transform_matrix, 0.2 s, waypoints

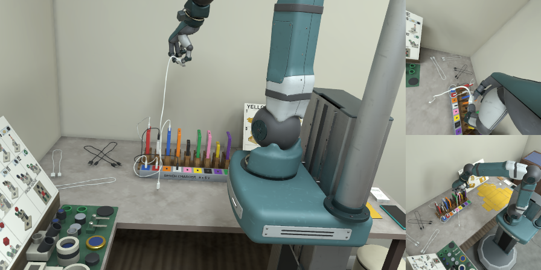R 288 -370 512, -17 8 -98, 62 -77 -17, 4, tips 16 33 107, 19 59 109, 6 45 63. Base. Camera 304 740 707, -9 -93 -37, -99 6 10
matrix: 0.769 0.617 -0.170 0.288 0.634 -0.769 0.079 -0.370 -0.082 -0.168 -0.982 0.512; gripper: 0.004; thumb: 0.016 0.033 0.107; index: 0.019 0.059 0.109; middle: 0.006 0.045 0.063
base: 0.000 0.000 0.000

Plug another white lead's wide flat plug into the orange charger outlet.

matrix: 0.769 0.617 -0.169 0.288 0.635 -0.769 0.079 -0.370 -0.081 -0.168 -0.982 0.512; gripper: 0.000; thumb: 0.020 0.060 0.088; index: 0.025 0.033 0.088; middle: 0.007 0.044 0.063
